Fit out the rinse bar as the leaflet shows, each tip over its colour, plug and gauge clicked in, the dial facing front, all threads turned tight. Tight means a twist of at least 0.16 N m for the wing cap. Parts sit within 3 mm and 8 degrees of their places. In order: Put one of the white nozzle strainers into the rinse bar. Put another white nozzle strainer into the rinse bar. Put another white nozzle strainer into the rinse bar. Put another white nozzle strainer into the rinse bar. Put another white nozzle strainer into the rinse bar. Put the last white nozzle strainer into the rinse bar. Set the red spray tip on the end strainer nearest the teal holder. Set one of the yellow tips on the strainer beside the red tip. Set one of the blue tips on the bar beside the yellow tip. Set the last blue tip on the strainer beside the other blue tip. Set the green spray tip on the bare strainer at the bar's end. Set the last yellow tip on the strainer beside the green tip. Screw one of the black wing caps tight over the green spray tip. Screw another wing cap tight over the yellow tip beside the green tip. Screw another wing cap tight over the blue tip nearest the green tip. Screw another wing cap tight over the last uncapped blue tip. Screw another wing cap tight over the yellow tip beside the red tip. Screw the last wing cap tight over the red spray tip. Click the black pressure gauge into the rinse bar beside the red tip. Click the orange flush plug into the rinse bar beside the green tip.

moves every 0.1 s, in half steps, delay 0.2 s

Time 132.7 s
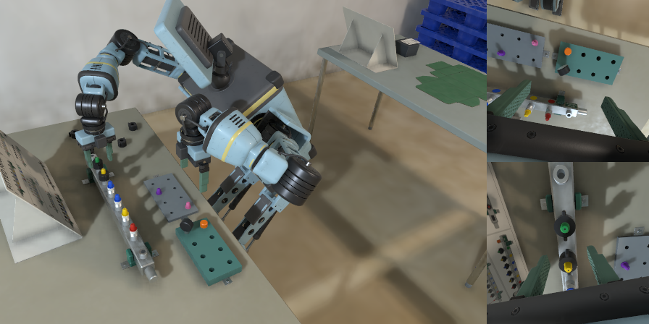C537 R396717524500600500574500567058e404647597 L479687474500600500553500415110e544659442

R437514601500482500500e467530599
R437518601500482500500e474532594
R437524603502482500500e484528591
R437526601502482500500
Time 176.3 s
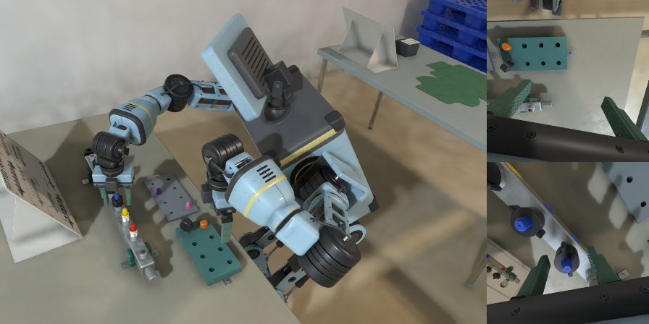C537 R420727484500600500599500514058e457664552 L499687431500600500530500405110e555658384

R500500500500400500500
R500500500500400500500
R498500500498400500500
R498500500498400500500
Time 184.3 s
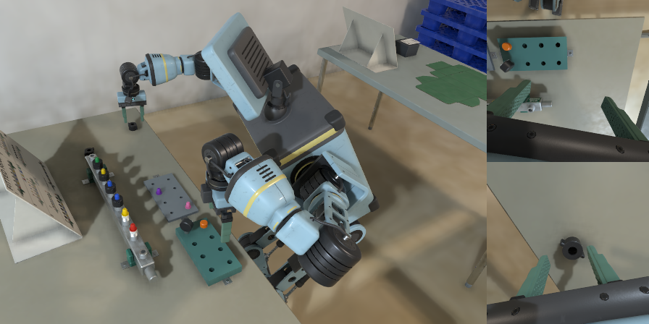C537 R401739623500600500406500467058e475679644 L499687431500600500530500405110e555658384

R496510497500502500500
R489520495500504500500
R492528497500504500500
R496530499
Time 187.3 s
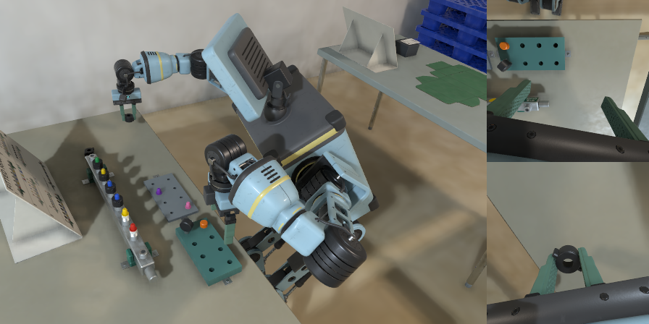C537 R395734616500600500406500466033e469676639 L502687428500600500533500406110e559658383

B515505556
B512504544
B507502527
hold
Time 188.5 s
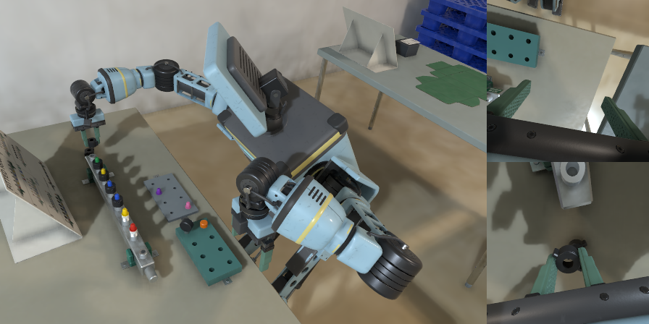C537 R373733570500600500418500442033e440676609 L518687410500600500553500415110e584658379

R545444411500440500500
R548452405500440498500
R551460400500440498500e485474464
R551466400498440500500e485470460
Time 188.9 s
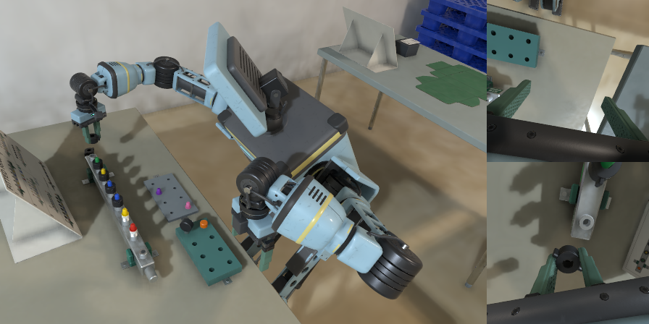C537 R381720556499600500448500415033e440672607 L518687410500600500553500415110e584658379

R553470400498440500500
R553472398500440498500
R553476396500440498500
R553480396500440500500
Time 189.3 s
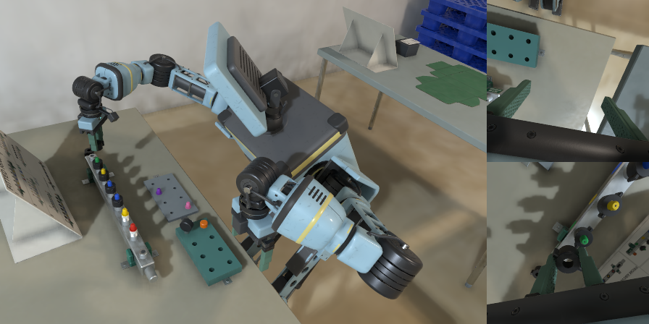C537 R392712535499600500491500400033e436667598 L518687410500600500553500415110e584658379

R553482398498440500500e487478433
R555484398498440500500
R555486396500440500500
R553490396500440500500
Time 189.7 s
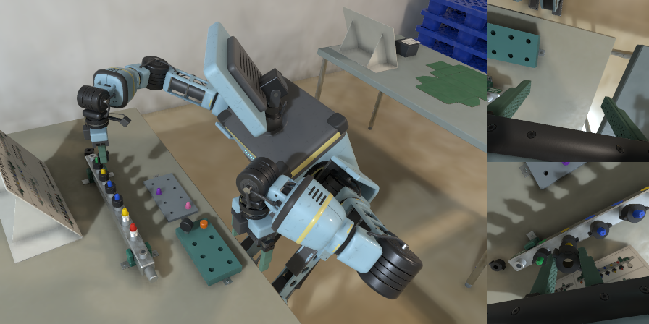C537 R402708515500600501530501405033e432663584 L518687410500600500553500415110e584658379

R553492394498440498500
R555496396498440498500e502492409
R553500398498440500500e508492408
R550508403498442500500e512498408
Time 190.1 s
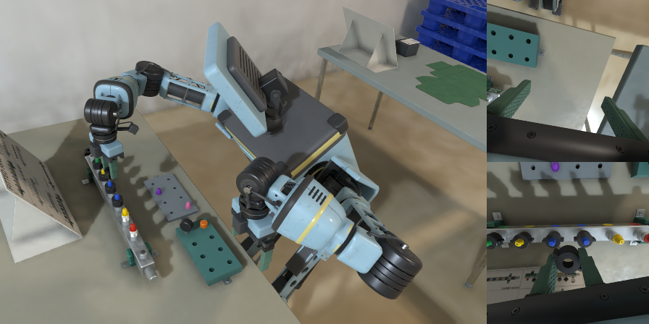C537 R416705490500600500573500432033e431661565 L518687410500600500553500415110e584658379

R540520424500448500500
R527524448500456500500
R513516474498474500500
hold
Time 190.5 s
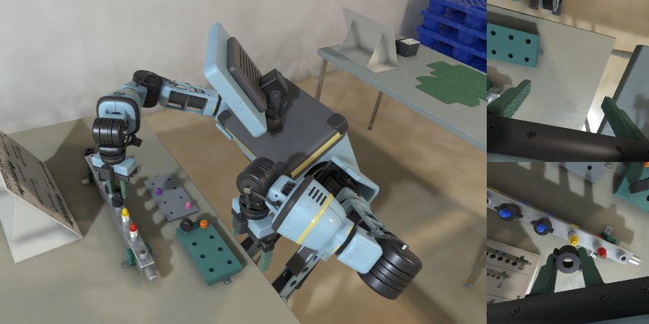C537 R426706471500600500593500464033e433660547 L518687410500600500553500415110e584658379

hold
hold
hold
hold
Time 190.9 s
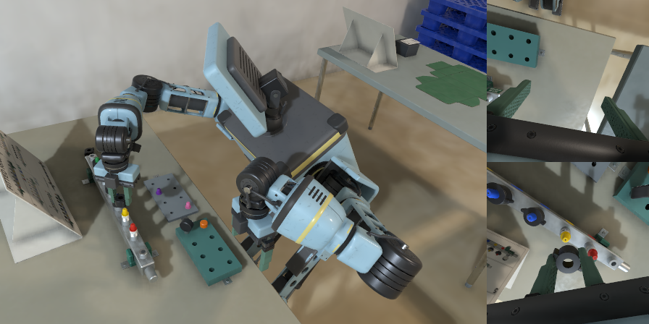C537 R429709467500600500598500480033e433662544 L518687410500600500553500415110e584658379

R502520512
R503540522
R500558518
R501562506
R502554500
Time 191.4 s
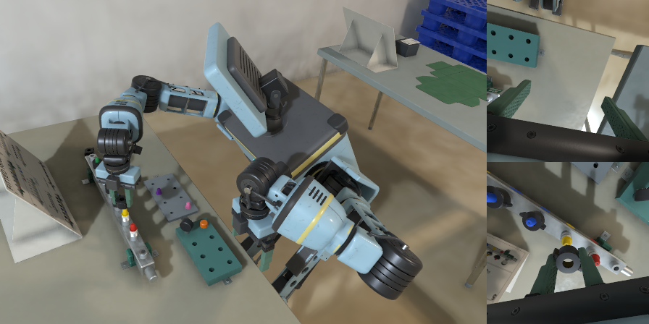C537 R429713469500600500598500480033e432664547 L518687410500600500553500415110e584658379

R500538500
R498524502
R500516500
R500512500
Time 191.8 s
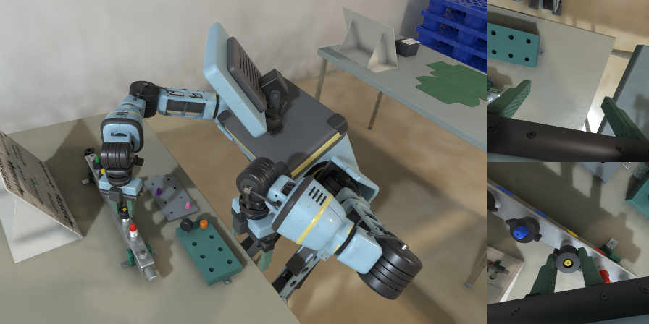C537 R429724470500600500598500480033e431669548 L518687410500600500553500415110e584658379

hold
hold
R500508502
R501504504
hold
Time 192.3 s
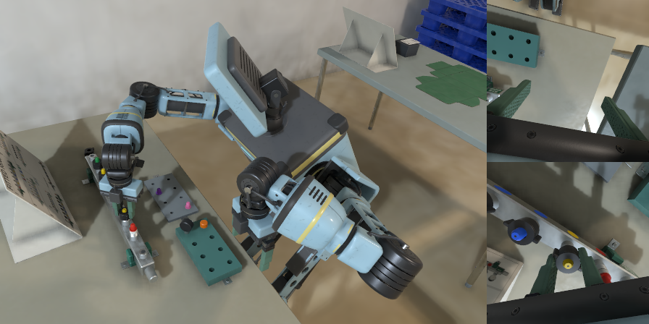C537 R429725470499600500598500480033e431670548 L518687410500600500553500415110e584658379

R499502504
R498502502
R496502499
R497500496
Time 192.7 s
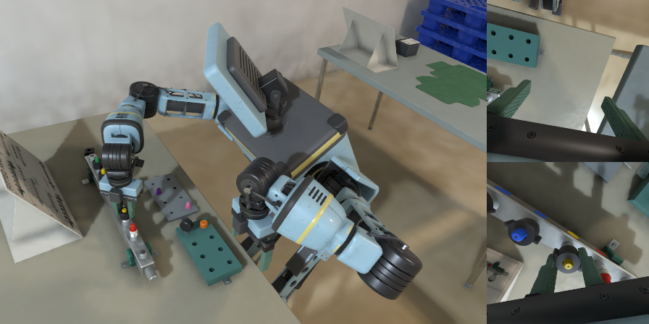C537 R429725470500600500598500480033e431670548 L518687410500600500553500415110e584658379

R499500496
R500504498
R502506500
R500504500500500500504
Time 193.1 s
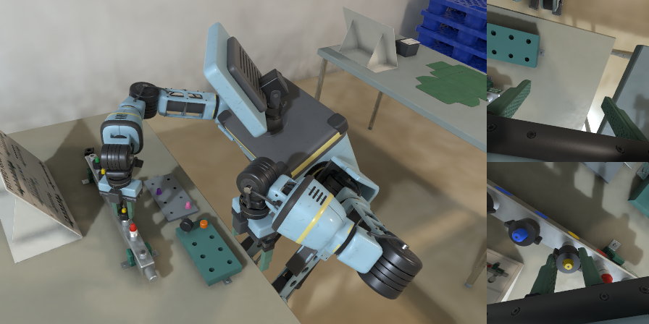C537 R429725470500600500598500480033e431670548 L518687410500600500553500415110e584658379

R500504498
hold
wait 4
R500506498500508500500
R500508498500544500500e502492498
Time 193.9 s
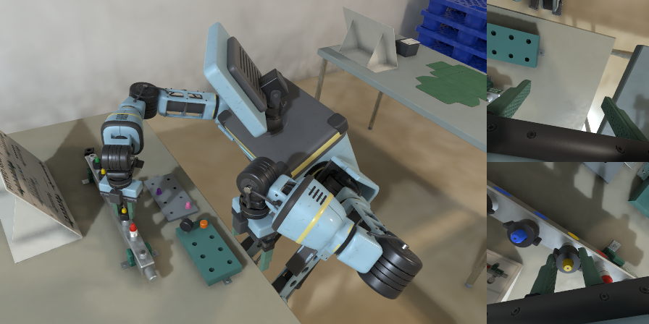C537 R429726470500600500598500480033e431671548 L518687410500600500553500415110e584658379

R500508498500586500500
R500508498500608502500
R500508498502612500500
R500508498502610500500
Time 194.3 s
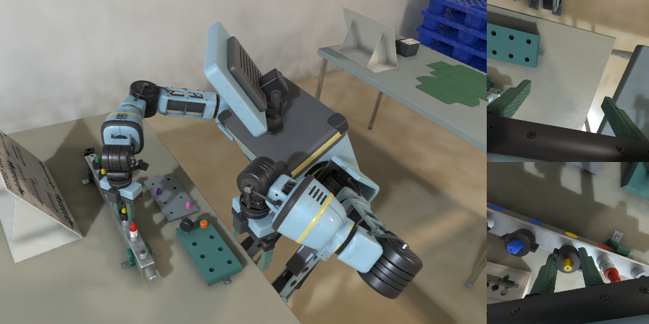C537 R429726470500600500591500459033e431669548 L518687411500600500553500415110e584658379

R500508498502610500500e503488494
R500506498502612500500e504486497
R500506498502612500500
R500506498502612500500
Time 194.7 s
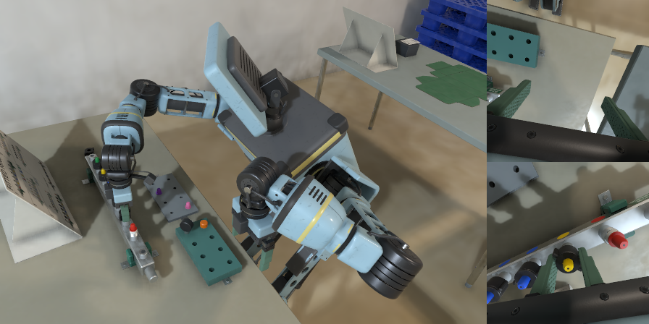C537 R429726470500600500523500403033e431667548 L518687411500600500553500415110e584658379

R500506498502612500500e503488496
R500506498502612500500
R500506498502612500500
R500506498502610500500e505486493
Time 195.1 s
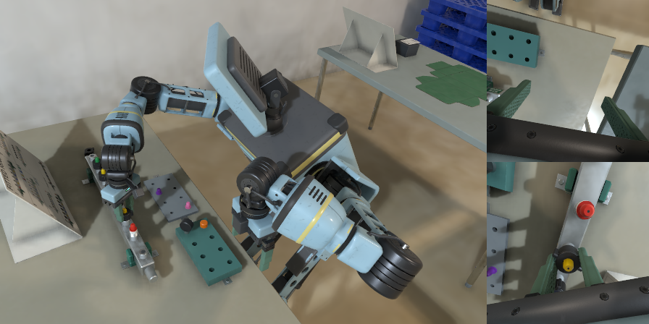C537 R429726470500600499444500417033e432665548 L518687411500600500553500415110e584658379

R500506498502610500500
R500506498502612498500
R500506498502612498500
R500506498502612498500e507482493
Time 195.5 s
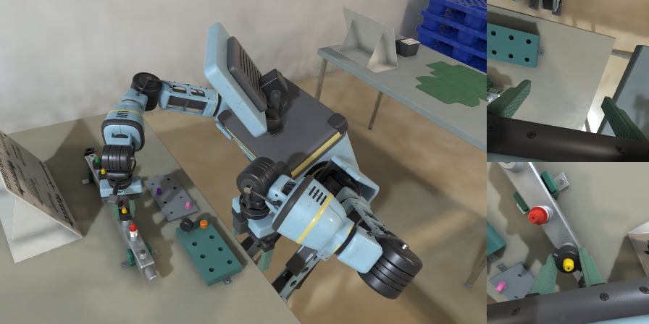C537 R429726470500600499404499473033e433662547 L518687410500600500553500415110e584658379

R500506498502612498500
R500506498502612498500
R500506498500610500500
R500506498500612500500
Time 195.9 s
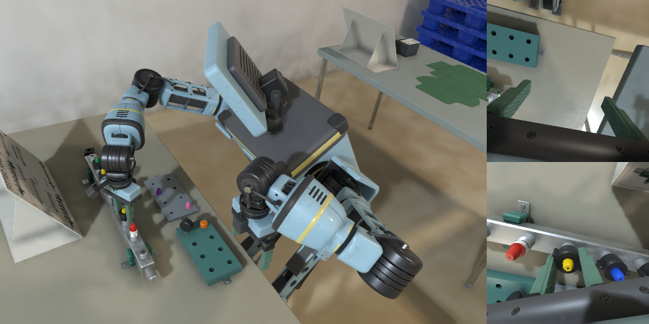C537 R428726470500600500421500561033e434658546 L518687410500600500553500415110e584658379

R500506498502612500500e509480495
R500506498502610500500
R502506498502610500500
R502506498502612500500e513478490
